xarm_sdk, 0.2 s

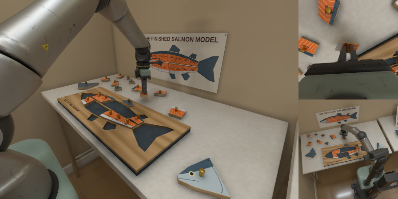R 626 253 884, 0 0 -100, -52 -85 0, 12. Base. Camera 108 -300 1172, 64 64 -42, 70 -71 -2
arm.set_servo_cartesian([625.8, 253.0, 883.8, -179.7, -0.2, -31.3])
arm.set_gripper_position(90)
base.move(0.0, 0.0, 0.0)

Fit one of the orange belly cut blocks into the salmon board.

arm.set_servo_cartesian([612.2, 259.9, 912.8, -179.7, -0.2, -23.3])
arm.set_gripper_position(0)
